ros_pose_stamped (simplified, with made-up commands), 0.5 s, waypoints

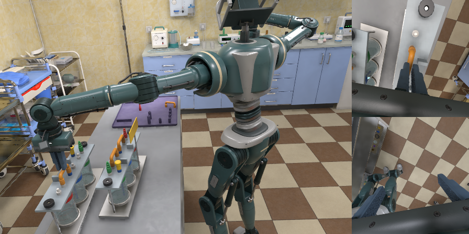R 281 -386 340, 0 0 -100, 0 -100 0, 110. L 124 804 210, 1 0 -100, 64 77 0, 6. Base. Camera -671 917 731, 71 -54 -46, -63 -78 -5
right_pose: {position: {x: 0.2808, y: -0.3861, z: 0.3402}, orientation: {x: -1.000, y: 0.000, z: 0.000, w: 0.000}}
right_gripper: {position: 0.1100}
left_pose: {position: {x: 0.1241, y: 0.8036, z: 0.2099}, orientation: {x: 0.337, y: 0.941, z: 0.001, w: 0.003}}
left_gripper: {position: 0.0065}
base: {forward: 0.0000, left: 0.0000, turn_left: 0.000}

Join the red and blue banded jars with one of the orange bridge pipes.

right_pose: {position: {x: 0.2809, y: -0.3860, z: 0.3398}, orientation: {x: -1.000, y: 0.000, z: 0.000, w: 0.000}}
left_pose: {position: {x: 0.1239, y: 0.8034, z: 0.2088}, orientation: {x: 0.337, y: 0.941, z: 0.000, w: 0.003}}
left_gripper: {position: 0.0280}
